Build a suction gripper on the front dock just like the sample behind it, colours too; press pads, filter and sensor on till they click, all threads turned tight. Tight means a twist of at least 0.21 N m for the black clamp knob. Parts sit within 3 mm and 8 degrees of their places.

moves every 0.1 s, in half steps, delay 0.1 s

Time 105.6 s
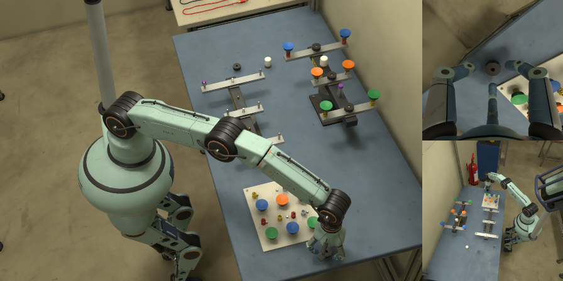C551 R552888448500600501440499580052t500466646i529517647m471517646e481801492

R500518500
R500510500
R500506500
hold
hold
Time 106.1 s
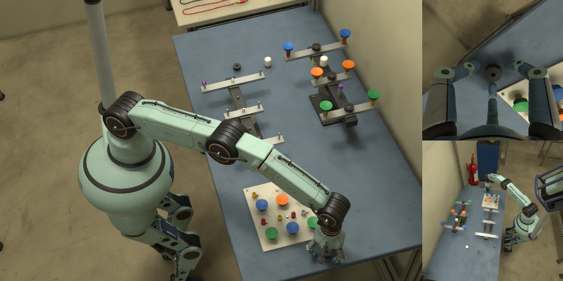C551 R552891448500600501440499580052t500466646i529517647m471517646e482803491

hold
Rt500504500i496497500m504498500
hold
Rt500504500i496497500m504498500
Rt500504500i496498500m504497500
Rt500504500i496498500m504497500
Rt500504500i496498500m504497500
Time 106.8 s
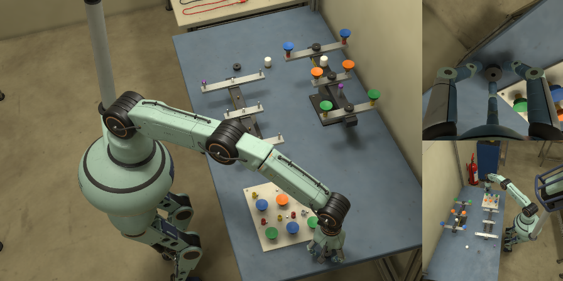C551 R552891448500600501440499580042t500471646i525514647m475515646e482803491

Rt500504500i496498500m504498500
Rt500504500i496498500m504498500
Rt500504500i496498500m504498500
Rt500504500i498499500m504498500
Rt500504501i500500499m499500500
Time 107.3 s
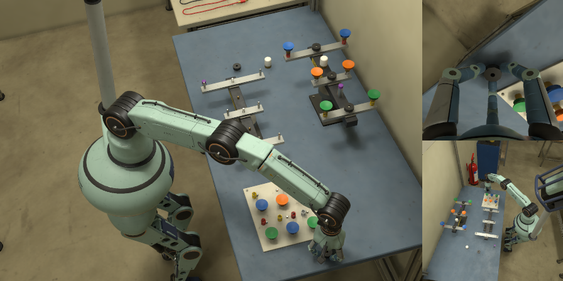C551 R552891448500600501440499580030t500477646i520511647m480512647e482803491

Rt500503498i493496497m506497497
Rt500511494i483490491m517491491
Rt500518490i474485485m526485485
R499488502t500520490i473485483m527485483
R501468503498496499500m526486484
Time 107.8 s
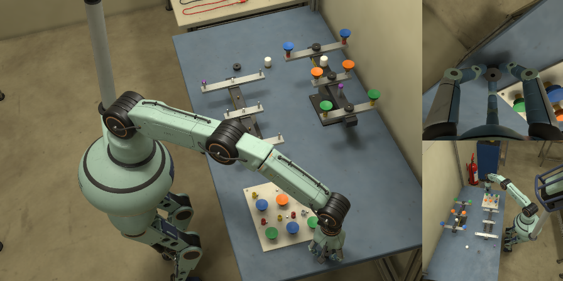C551 R552891448500600501440499580026t500480645i519510646m481510646e482803491

R502444511498490499500i473487484
R504426527500486500500
R506418549500480500500
R508420576500476500500
R505430596502476501500
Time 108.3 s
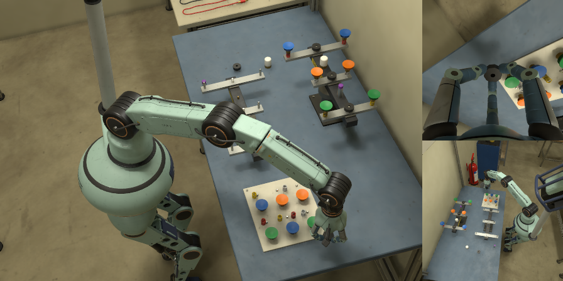C551 R553874456501600500430501572025t500480645i518510646m481510646e480790496

R505442608501476503500
R500456614499476502500
R497464619500474500500
R490472619502474501500
R486478619502476501500
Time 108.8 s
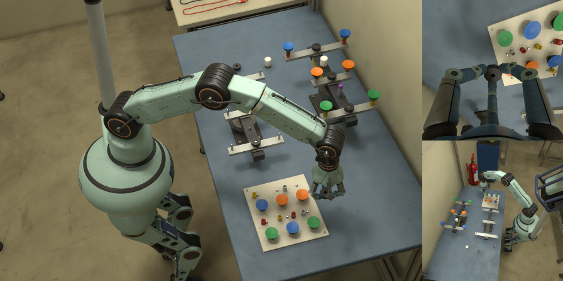C551 R553861486501600500416501554025t500480645i518510646m481510646e477769513

R478482619502476501500
R472484618502474501500
R465488618502474501500
R459490616500476500500
R454492613500476500500
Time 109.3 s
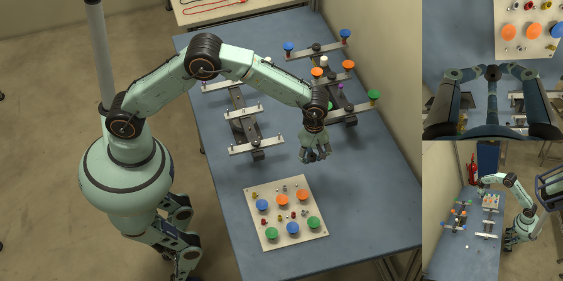C551 R545857519501600500405501532025t500480645i518510646m481510646e470756529

R446494610502474501500
R441498607502474501500
R434498603502476501500i473487484m527487484
R429498600501476503500
R425498595501476503500
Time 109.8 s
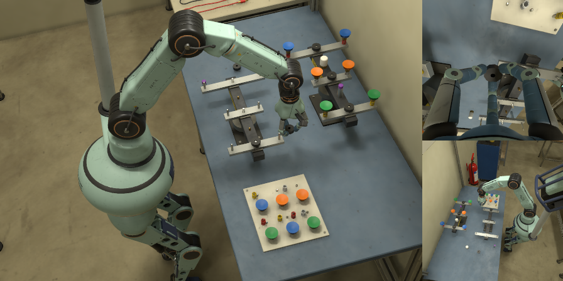C551 R529856548501600500400501509025t500480645i518510646m481510646e459745542

R419500593502476501500
R415500588502476501500
R411500583502474501500
R409500579502474501500
R416506568502478501500
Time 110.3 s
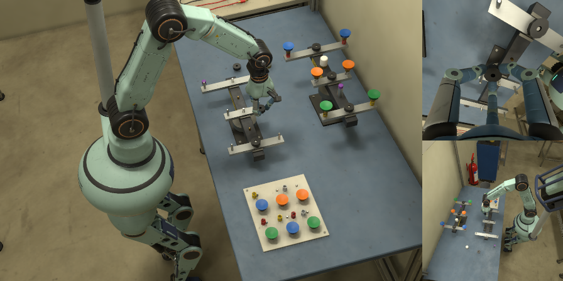C551 R505856572501600500401501486025t500480645i518510646m481510646e445737550

R431518553502482501500
R458526532501488503500
R484524514501494503500
R498516503
R501508498
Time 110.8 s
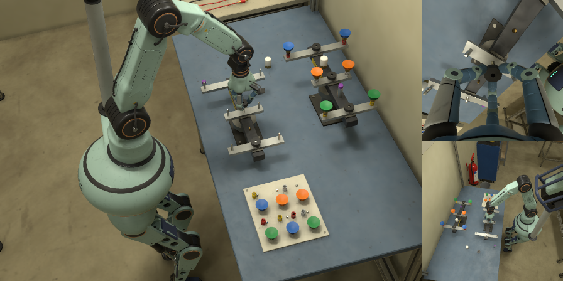C551 R493861582500600500404500474025t500480645i518510646m481510646e440736554

hold
hold
Ri473488484m527488484
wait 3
R500502500
R500506500
R500508500
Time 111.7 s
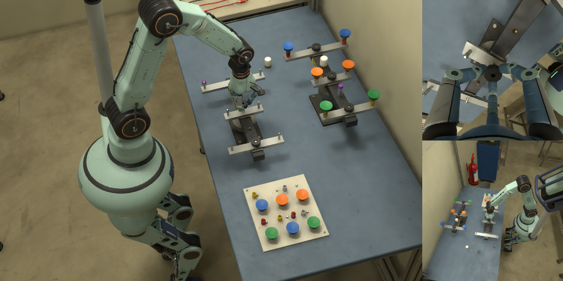C551 R493862581500600500404500474025t500481645i518511646m481511646e441736554

R500510500
R500510500
R500510500
R500508500
R500508500
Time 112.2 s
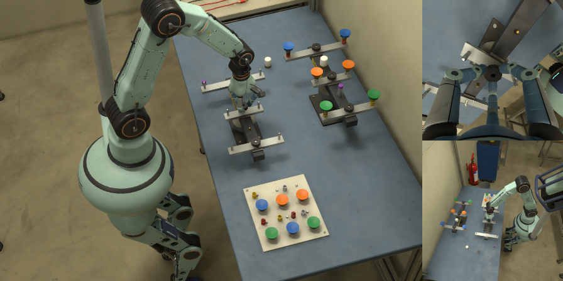C551 R493864581500600500403500474025t500481645i518511646m481511646e443737555

R500510500
R498510499
R498510499
R500506500
hold
